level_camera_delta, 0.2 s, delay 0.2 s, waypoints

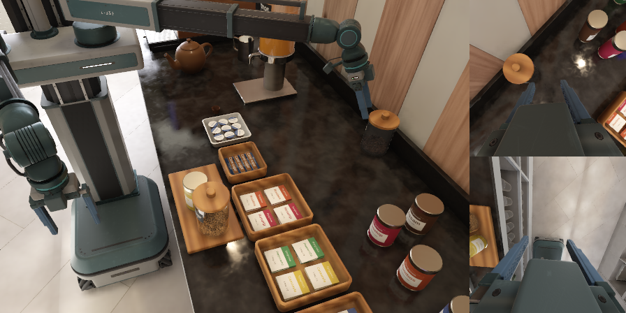R -359 640 447, 0 100 0, -95 0 -31, 80. L 397 618 844, 39 90 -18, -41 -1 -91, 54. Camera 828, 0 70 72, 100 0 0

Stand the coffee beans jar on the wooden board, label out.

R500500501500500500500 L593493557496515493500
